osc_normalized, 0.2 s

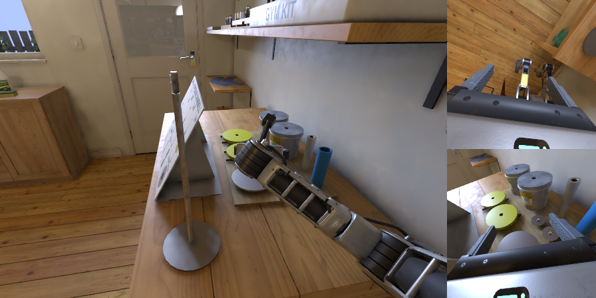R 577 -360 113, 69 -60 -40, -63 -77 6, 110. L 326 209 220, 0 0 -100, 0 -100 0, 110. Base. Camera 123 -36 420, 80 -35 -48, -40 -92 0

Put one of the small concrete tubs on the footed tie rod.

[0.000, 0.000, 0.000, 0.000, 0.000, 0.000, -1.00, 0.000, 0.000, 0.000, 0.000, 0.000, 0.000, -1.00, 0.015, 0.000, 0.000]
